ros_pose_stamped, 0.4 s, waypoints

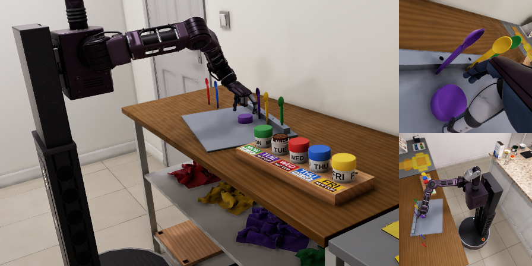R 588 -163 57, 0 0 -100, 44 -90 0, 75, tips 12 -5 104, 20 83 105, 6 83 106, -8 34 56, -18 33 49. Base. Camera -276 -1503 549, 42 84 -34, 88 -47 -9
pose: {position: {x: 0.5880, y: -0.1627, z: 0.0574}, orientation: {x: 0.974, y: 0.228, z: 0.001, w: 0.001}}
gripper: {position: 0.0749}
thumb: {thumb_x: 0.0125, thumb_y: -0.0046, thumb_z: 0.1043}
index: {index_x: 0.0204, index_y: 0.0830, index_z: 0.1053}
middle: {middle_x: 0.0058, middle_y: 0.0829, middle_z: 0.1056}
ring: {ring_x: -0.0082, ring_y: 0.0335, ring_z: 0.0556}
little: {little_x: -0.0181, little_y: 0.0333, little_z: 0.0494}
base: {forward: 0.0000, left: 0.0000, turn_left: 0.000}

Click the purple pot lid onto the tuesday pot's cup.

pose: {position: {x: 0.5881, y: -0.1634, z: 0.0337}, orientation: {x: 0.974, y: 0.228, z: 0.001, w: 0.001}}
gripper: {position: 0.0601}
thumb: {thumb_x: 0.0126, thumb_y: 0.0039, thumb_z: 0.1045}
index: {index_x: 0.0203, index_y: 0.0744, index_z: 0.1054}
middle: {middle_x: 0.0058, middle_y: 0.0755, middle_z: 0.1055}
ring: {ring_x: -0.0082, ring_y: 0.0336, ring_z: 0.0551}
little: {little_x: -0.0181, little_y: 0.0335, little_z: 0.0493}
base: {forward: 0.0000, left: -0.0002, turn_left: 0.000}
